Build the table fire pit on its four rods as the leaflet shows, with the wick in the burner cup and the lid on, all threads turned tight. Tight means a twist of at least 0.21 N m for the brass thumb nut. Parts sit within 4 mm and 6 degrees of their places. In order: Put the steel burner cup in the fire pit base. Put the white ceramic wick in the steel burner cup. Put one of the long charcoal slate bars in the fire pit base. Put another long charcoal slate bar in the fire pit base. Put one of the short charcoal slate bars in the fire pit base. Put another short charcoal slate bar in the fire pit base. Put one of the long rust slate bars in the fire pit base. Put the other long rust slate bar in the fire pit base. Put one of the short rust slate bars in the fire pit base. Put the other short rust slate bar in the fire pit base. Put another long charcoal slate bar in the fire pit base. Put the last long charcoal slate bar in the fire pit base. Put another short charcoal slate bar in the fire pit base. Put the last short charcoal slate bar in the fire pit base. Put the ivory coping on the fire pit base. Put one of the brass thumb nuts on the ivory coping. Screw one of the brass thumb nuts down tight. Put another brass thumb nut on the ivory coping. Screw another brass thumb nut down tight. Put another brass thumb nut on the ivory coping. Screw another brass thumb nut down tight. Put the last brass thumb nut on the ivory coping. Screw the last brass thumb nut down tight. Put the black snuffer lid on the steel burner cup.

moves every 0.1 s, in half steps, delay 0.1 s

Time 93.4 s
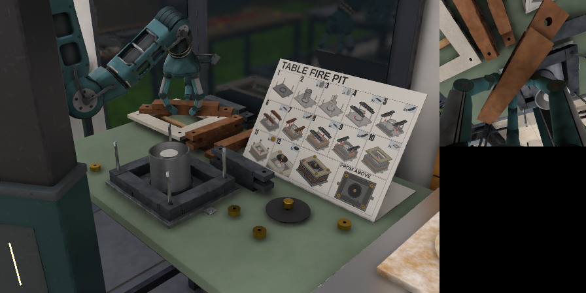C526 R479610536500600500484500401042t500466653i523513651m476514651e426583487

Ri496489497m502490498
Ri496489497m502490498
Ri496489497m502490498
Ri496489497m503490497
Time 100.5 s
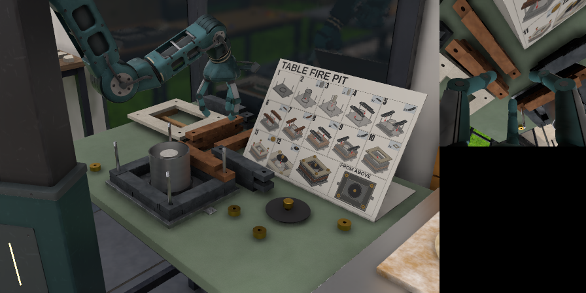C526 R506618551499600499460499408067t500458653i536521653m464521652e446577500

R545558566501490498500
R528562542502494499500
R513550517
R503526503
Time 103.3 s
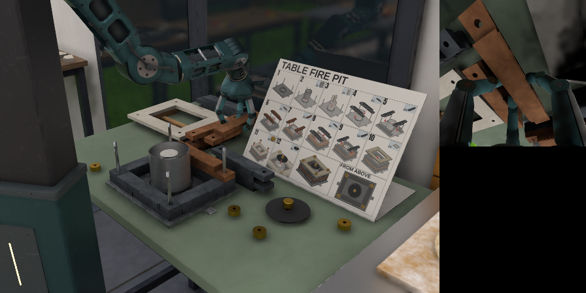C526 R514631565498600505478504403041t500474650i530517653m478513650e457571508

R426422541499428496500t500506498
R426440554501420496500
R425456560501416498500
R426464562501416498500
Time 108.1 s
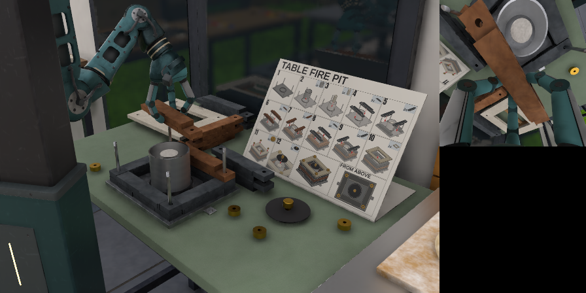C526 R472609525505600502409503541040t500474650i530517653m478512650e420583483

B461499518
B449499524
R494492485 B442498526
B439498526
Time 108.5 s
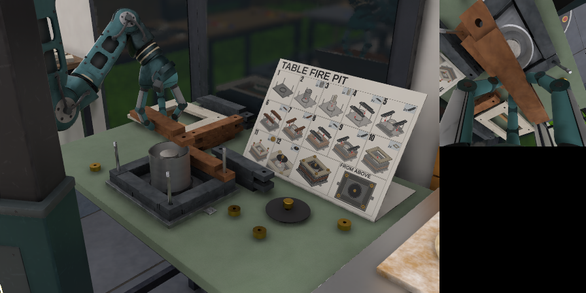C526 R467610515505600502407503538040t500474650i530517653m478512650e416583470

B442498525
B450499520
B461499516
B476499510
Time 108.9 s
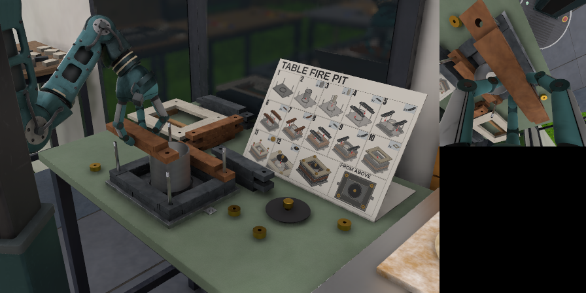C526 R458609491505600503405503531040t500474650i530517653m478512650e411583446

R501498506498500500500 B491500504
hold
hold
hold
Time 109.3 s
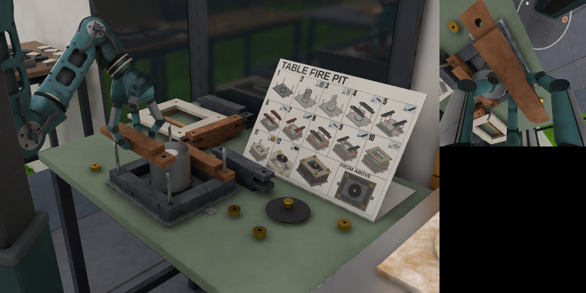C526 R457609489505600503404503529040t500474650i530517653m478512650e410583440

hold
hold
hold
hold
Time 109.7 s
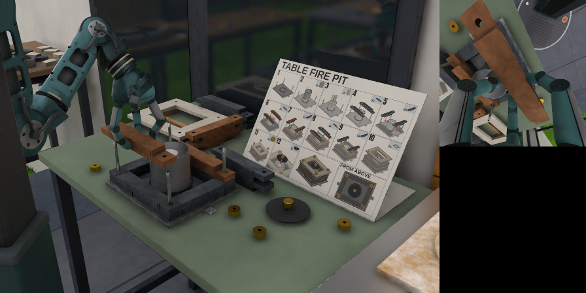C526 R457609489504600503404503529040t500474650i530517653m478512650e410583441

hold
hold
R502502502498500502500
R506506501497500505500
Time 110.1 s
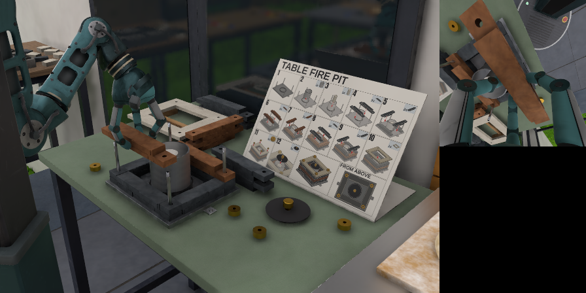C526 R457610489504600503404503529040t500474650i530517653m478512650e410583441

R506508501497500505500
R505508503497502505500
R503510504
R502510502
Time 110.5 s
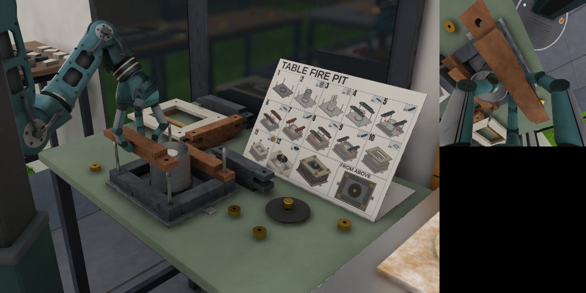C526 R458612490501600500405501530040t500474650i530517653m478512650e411583443

hold
hold
hold
hold
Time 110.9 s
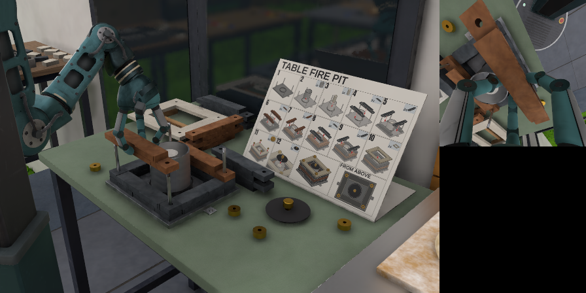C526 R458614490501600500405501530040t500474650i530517653m478512650e411583442

hold
R500498500500498502500
R500504500
R500508500
R500512498
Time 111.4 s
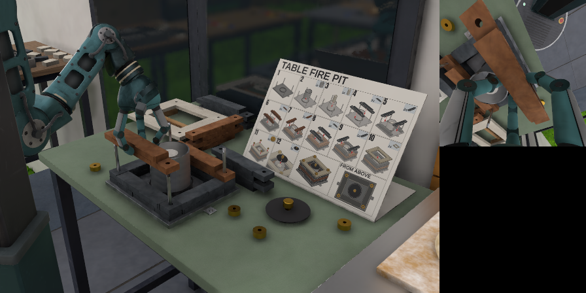C526 R458614490500600501404500529040t500474650i530517653m478512650e411583442

R500512498
R500508498
hold
hold
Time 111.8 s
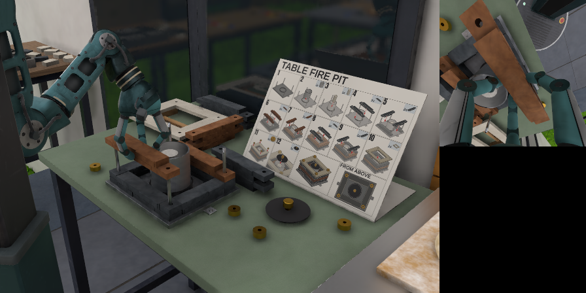C526 R458617490500600500404500529040t500475650i530517653m478512650e411583441

hold
R500500500
R500504500
R500508500
R500508500
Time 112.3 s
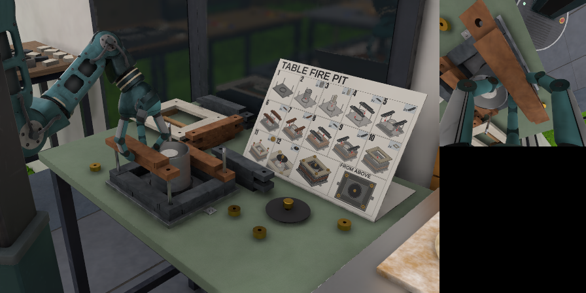C526 R458618490500600500404500529040t500475650i530517653m478512650e410583441

hold
hold
R500502502
R501500504
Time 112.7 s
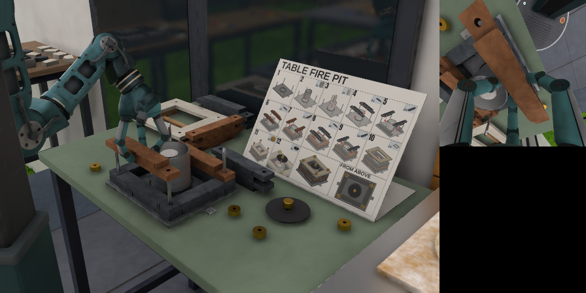C526 R458619490500600501404500529040t500475650i530517653m478512650e410583441

R498500502
R496500501
R496500499
R497500494
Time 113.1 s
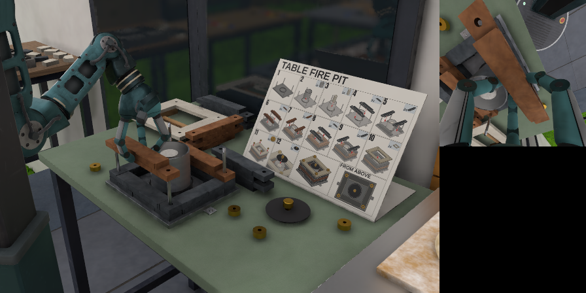C526 R458619490500600500404500529040t500475650i530517653m479512650e410583441

R501500494
R506494497
R506494501
R505496503
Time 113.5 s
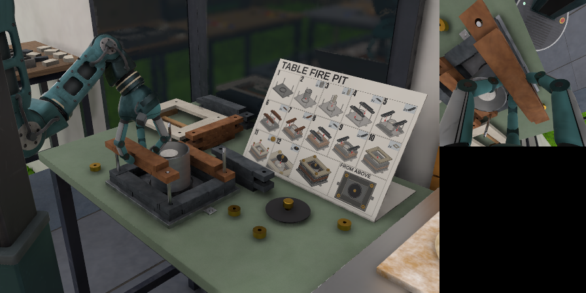C526 R458619489500600500404500529040t500475650i530518653m479512650e410583440

R502498502
R498498500
hold
hold
